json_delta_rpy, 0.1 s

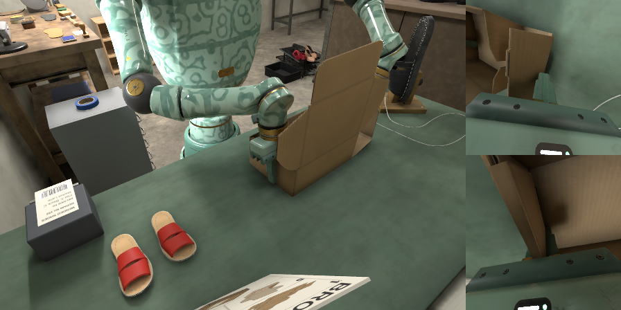R 501 -86 21, 13 -1 -99, -5 100 -1, 9. L 464 251 55, 2 -50 -87, -5 87 -50, 0. Base. Camera 873 -437 502, -66 41 -63, 55 83 -5

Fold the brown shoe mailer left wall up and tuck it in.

{"right": {"grip": 0.07}, "left": {"position": {"x": 0.6, "y": -5.4, "z": 5.0}, "rotation": {"roll": -1.1, "pitch": 0.0, "yaw": -0.1}, "grip": 0.22}}
